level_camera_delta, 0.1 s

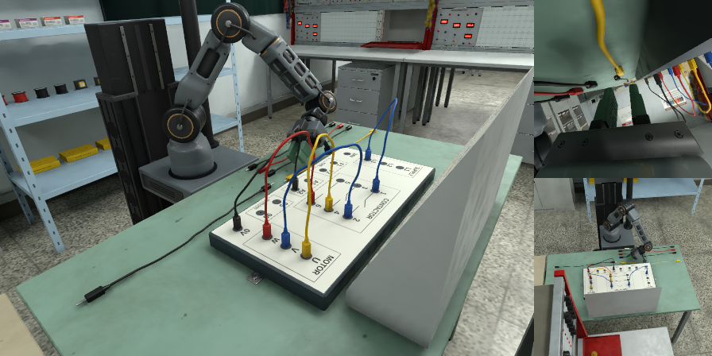R 64 378 848, -44 55 -71, 73 -24 -63, 22. Base. Camera 431, -2 46 89, 100 5 0

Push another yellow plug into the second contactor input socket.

R496501496500501500500 B500500500
